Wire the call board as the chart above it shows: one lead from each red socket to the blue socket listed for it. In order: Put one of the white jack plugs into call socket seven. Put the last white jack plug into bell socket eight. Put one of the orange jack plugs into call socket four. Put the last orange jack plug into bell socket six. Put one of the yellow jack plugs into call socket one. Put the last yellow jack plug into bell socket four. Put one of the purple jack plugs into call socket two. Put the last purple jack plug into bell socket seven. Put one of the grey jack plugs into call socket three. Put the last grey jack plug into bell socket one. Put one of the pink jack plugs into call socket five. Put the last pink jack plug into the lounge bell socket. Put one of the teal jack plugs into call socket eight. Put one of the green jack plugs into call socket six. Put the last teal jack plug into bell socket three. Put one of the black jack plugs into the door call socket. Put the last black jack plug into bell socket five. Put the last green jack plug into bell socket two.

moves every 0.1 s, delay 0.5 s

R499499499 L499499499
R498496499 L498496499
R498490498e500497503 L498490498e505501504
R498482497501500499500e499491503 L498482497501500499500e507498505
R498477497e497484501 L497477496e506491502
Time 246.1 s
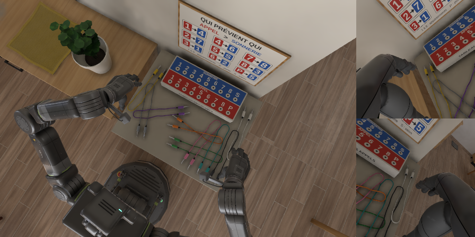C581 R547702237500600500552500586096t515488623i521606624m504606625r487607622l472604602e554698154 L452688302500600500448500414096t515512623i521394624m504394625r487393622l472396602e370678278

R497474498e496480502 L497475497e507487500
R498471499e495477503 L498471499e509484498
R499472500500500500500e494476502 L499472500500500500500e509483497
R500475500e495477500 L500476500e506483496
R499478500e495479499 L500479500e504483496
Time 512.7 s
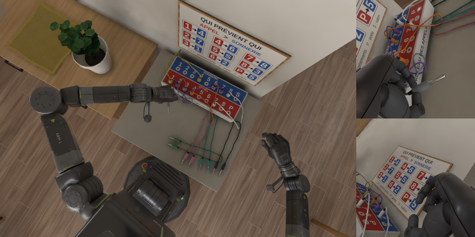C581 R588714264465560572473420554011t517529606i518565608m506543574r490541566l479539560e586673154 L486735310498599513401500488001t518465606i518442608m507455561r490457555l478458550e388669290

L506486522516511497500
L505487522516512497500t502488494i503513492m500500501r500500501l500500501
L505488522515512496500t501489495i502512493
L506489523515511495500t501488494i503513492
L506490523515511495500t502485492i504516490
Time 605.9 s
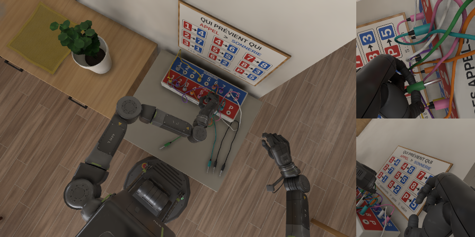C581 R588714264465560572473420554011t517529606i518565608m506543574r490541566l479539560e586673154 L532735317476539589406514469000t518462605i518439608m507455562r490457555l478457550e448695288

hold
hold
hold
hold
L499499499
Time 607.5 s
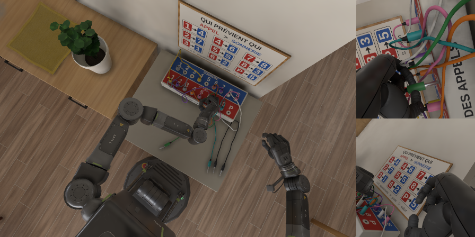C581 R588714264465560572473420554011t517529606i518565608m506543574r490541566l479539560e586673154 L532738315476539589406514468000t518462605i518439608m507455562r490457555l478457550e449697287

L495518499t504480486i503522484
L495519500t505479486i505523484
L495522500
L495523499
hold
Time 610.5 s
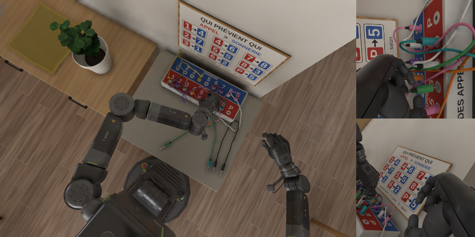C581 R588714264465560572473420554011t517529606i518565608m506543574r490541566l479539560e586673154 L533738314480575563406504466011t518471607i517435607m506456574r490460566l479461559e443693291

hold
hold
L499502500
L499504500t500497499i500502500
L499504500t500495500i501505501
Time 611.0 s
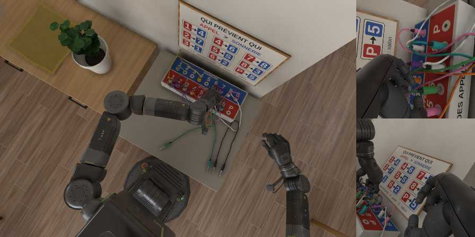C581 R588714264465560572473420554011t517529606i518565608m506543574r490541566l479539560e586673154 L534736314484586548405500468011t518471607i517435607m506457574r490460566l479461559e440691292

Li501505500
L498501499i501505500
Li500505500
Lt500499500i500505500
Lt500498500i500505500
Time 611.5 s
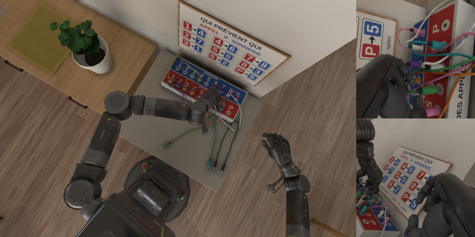C581 R588714264465560572473420554011t517529606i518565608m506543574r490541566l479539560e586673154 L534737314484586548405500467010t518471607i518435608m506457574r490460566l479461559e440692292

Lt500497500i501505500
Lt500497499i501505499
Lt500501500i501505499
Lt500498498i500503498m500500499
Lt501495497i501505496m500500497r500500498l500499498
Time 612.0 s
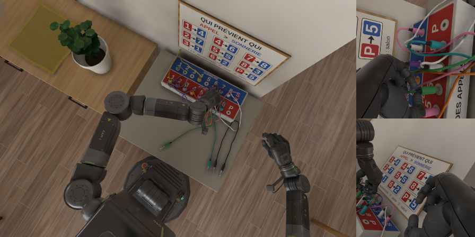C581 R588714264465560572473420554011t517529606i518565608m506543574r490541566l479539560e586673154 L534737314484586548405500467002t518466607i518443608m506457574r490460566l479461559e440692292

L499501499t501491496i501507495m500500497r500500497l501500497
L499505499m500500497l501499497
L498510499m500500497r500500497l501499498
L498513499t501493497m500500497r500500497l500500498
L498516499m500500497l500500498e500504499
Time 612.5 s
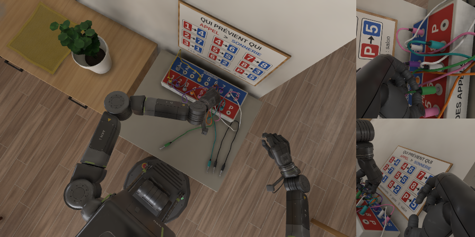C581 R588714264465560572473420554011t517529606i518565608m506543574r490541566l479539560e586673154 L534737314484586548405500467000t517465606i519447608m506457573r490460566l479461559e440692292

L497520499m500500497r500500497l500500498
L497522498
L497516498499500501500m500500497r500499497l500499498
hold
hold
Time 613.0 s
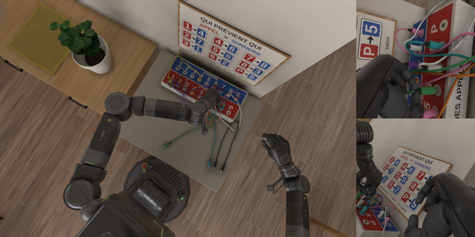C581 R588714264465560572473420554011t517529606i518565608m506543574r490541566l479539560e586673154 L534738314485586548405501467000t517464606i519447607m506456568r490460561l479460555e440693292

L498506498i501507498m500499499r500499499l500499498
L499500499l500499499
L499499500t502496498i501502499m500500502r500500501l500500501
Lt501502501i499493500m500502504r499499504l501502503
Lt501506502i498488501m500500507r500501505l500501505
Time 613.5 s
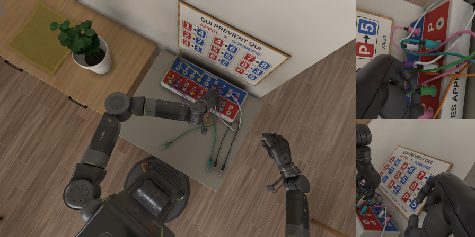C581 R588714264465560572473420554011t517529606i518565608m506543574r490541566l479539560e586673154 L534741314485587548406502467000t516465605i519447606m506456564r490459557l478459552e440693291

Lt501507502i498488501m500500507l500501503
Lt501507502m500500506r500502504
Lt500502499m500500505l500500502
Lm500499506r500500502
Lt500501498i500497500m500499506r500500502
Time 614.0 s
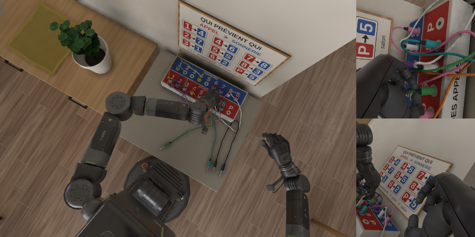C581 R588714264465560572473420554011t517529606i518565608m506543574r490541566l479539560e586673154 L534741314484587547405500467000t517466606i519444607m506456566r490458559l479460553e440693291

L499498499t499507500i499492500l501500501
L499495498t498513501i498487500r500500501
L500493498t498514505i498487505m499500502l500500501
L500492498l500501501
L500491497m499500500
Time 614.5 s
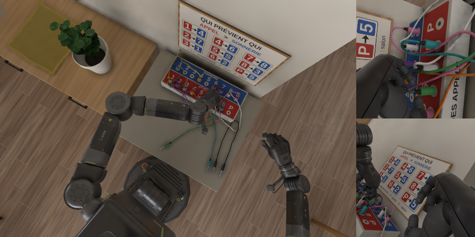C581 R588714264465560572473420554011t517529606i518565608m506543574r490541566l479539560e586673154 L534741314484587547405500467012t517472607i517434608m506456574r490460564l478460557e440693291

L500489496m500500498
L501487495m501500497l501500501
L501485494
L500485494
L500487495m500500499
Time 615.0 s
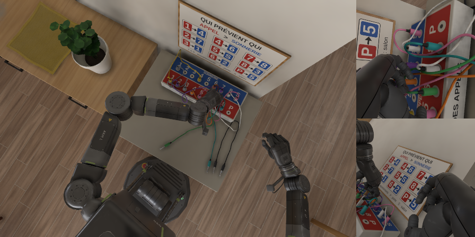C581 R588714264465560572473420554011t517529606i518565608m506543574r490541566l479539560e586673154 L535738313484587547405500467035t515487611i515419612m506456578r490460566l478460559e441692292

L500492497
L499497499
hold
hold
hold
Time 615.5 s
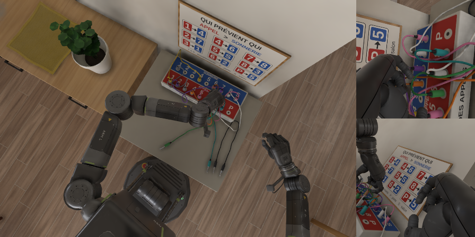C581 R588714264465560572473420554011t517529606i518565608m506543574r490541566l479539560e586673154 L535732311484587547405500467036t515488611i515418613m506456575r490460566l479461560e442690292

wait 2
L498499501
hold
L499499500
hold
L499498498
L500492492
L503485483499501499500
L504483472494504498500e504491500
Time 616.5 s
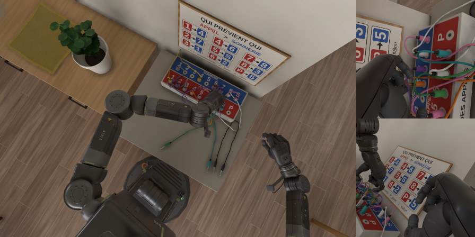C581 R588714264465560572473420554011t517529606i518565608m506543574r490541566l479539560e586673154 L536731310484587547405500467036t515488611i515418613m506456574r490460566l479461560e442689292

L504485464489507497500
L503489458484510496500
L503497454481512496500t500497496i500503496
L502503453479513497500t501491495i501508495
L501508453479513497500t502488496i502511496
L501514455479512498500t501489498i501510498
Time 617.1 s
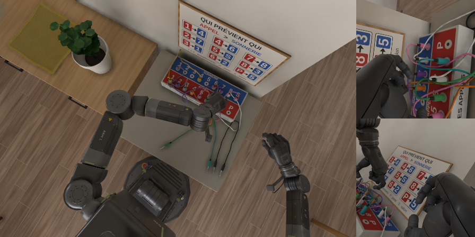C581 R588714264465560572473420554011t517529606i518565608m506543574r490541566l479539560e586673154 L537726303486588544405500470036t515488611i515418613m506456574r490460566l479461560e443687292

L500518456479512499500t501491500i501505500
L500522457479512501500i501505500
L500525459479513501500t499505500i500501500
L500529462479513502500t500503499i501505499m500500498r500499498l500500498
L499531466480512503500t500500499i500502500m500501500r500499500l500501500
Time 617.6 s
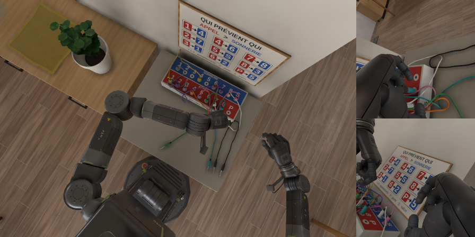C581 R588714264465560572473420554011t517529606i518565608m506543574r490541566l479539560e586673154 L540726278499599514400500491024t516480607i516426608m506456574r490460566l479461560e442691291

L498533471482510503500t501497500m500500501r500500501e507524487
L498530479485509503500m500500501l500500501e508521487
L498525486489507503500t500498499i500503499r499500500l500499500
L498520491491506502500t500498500i499500500
L498511496495503501500t500498499i500502499
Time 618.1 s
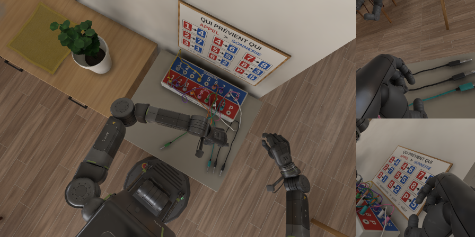C581 R588714264465560572473420554011t517529606i518565608m506543574r490541566l479539560e586673154 L541739254496597476401500514016t517476607i518433607m506456574r490460565l479461559e443704287

Lt500499500i500499500
Lr501500500
Lt500500501
L498500499
L497502494
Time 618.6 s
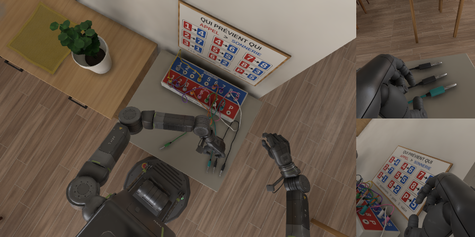C581 R588714264465560572473420554011t517529606i518565608m506543574r490541566l479539560e586673154 L540754243486587453405500530011t517472606i518436607m506457574r490460566l479461559e447715280

L495505487
L494509482
L493512482500499500500
L493512487
L493511493
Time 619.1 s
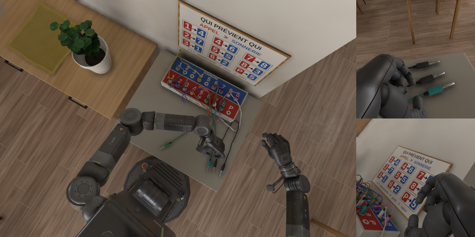C581 R588714264465560572473420554011t517529606i518565608m506543574r490541566l479539560e586673154 L540755242485587452405500531010t517471606i518435607m506457574r490460566l479461559e447716280

L488508499
L483505504
L480507506
L482507505
L491505503
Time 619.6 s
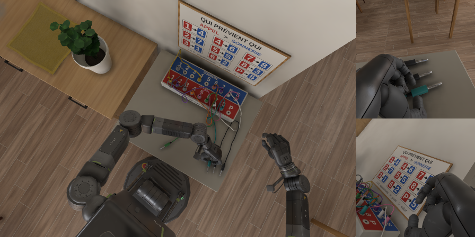C581 R588714264465560572473420554011t517529606i518565608m506543574r490541566l479539560e586673154 L538761234485586452405500530010t517471607i518435607m506457574r490460566l479461559e445720278

L499505500
L502504499t499502501
Lt499498501i500502501
L500504499t499495500i500504501
hold
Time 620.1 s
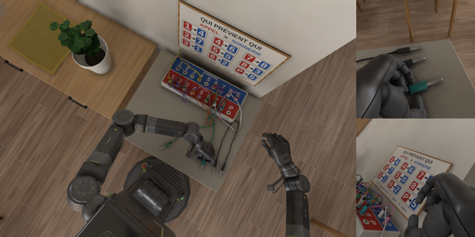C581 R588714264465560572473420554011t517529606i518565608m506543574r490541566l479539560e586673154 L530764236486586452404501529009t518470606i518435607m506456574r490460566l479461559e438722279

Li500504501
Li500504501
Lt498501501i500504501
Lt500493497i502508497m500500499r500500499l500500499
Lt501483491i503516490m500500497r500500497l500500497
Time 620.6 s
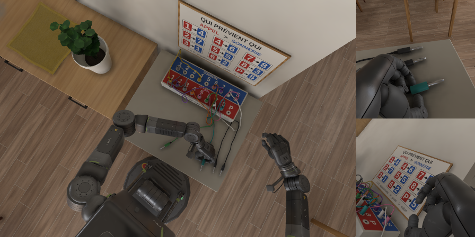C581 R588714264465560572473420554011t517529606i518565608m506543574r490541566l479539560e586673154 L531764236486586452404501530006t519468606i518438607m506457574r490460566l479461559e438722279

Lt503475484i505522484
Lt502477486m500500497r500500497l501499497
Lt502477486i504521486m500500497r500500497l501499498
Lm500500497l501499498
Lm500500497r500500497l500500498
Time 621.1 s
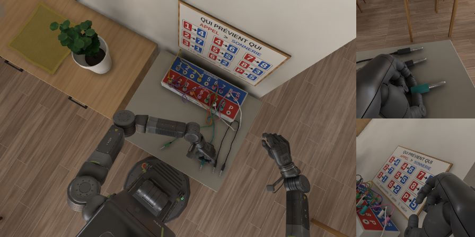C581 R588714264465560572473420554011t517529606i518565608m506543574r490541566l479539560e586673154 L531764236486587452404501530002t519466605i519442607m506456573r490460565l479460559e438722279

L498502501501500500500
L498493503504501499500m500500497r499499497l500500498
L497483508508502498500e500484510
L497472513511503497500t502479487i504520487m500500497r500499498l500499498
L496467519513504495500t501483490i503517490m500500497r500499498l500499498
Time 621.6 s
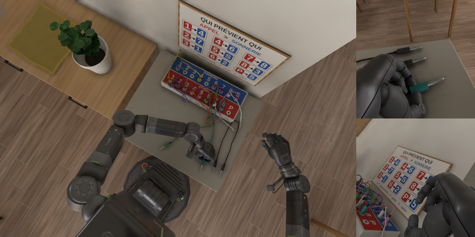C581 R588714264465560572473420554011t517529606i518565608m506543574r490541566l479539560e586673154 L531764236486587452405501530000t519464605i519442606m506456568r491460561l479459555e438723279

L495464524515505494500t501487493i503513493r500499498
L494465530516505494500t501490495i502510495m500499498
L494468533516506493500t501488493i502513493r500499499
L494471536516506493500t501490494i502510494m500499500r499498499
L493473538516505492500i498510494r499499500
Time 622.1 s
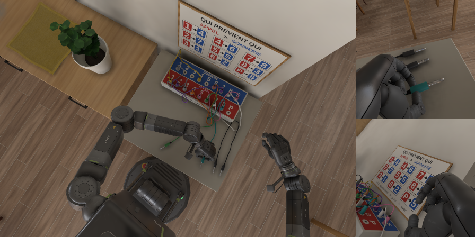C581 R588714264465560572473420554011t517529606i518565608m506543574r490541566l479539560e586673154 L530757240487592464406500533000t519464605i519442607m507456564r490459557l478459552e438717283

L493475538516505492500
L493477539516505492500
L493478540516505492500
L492480541516505491500
L492482541516505491500e478488505
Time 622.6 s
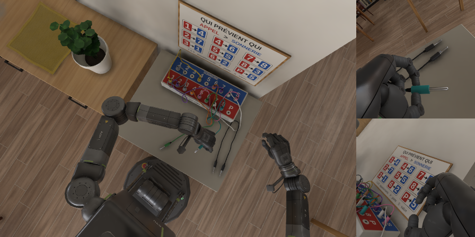C581 R588714264465560572473420554011t517529606i518565608m506543574r490541566l479539560e586673154 L528740259497600494409500542001t517465606i522443607m507455562r490457555l478458551e434704290

L492484542515505490500
L492485542515505490500
L492486543515505490500
L492486543515505490500
L492488543514505489500
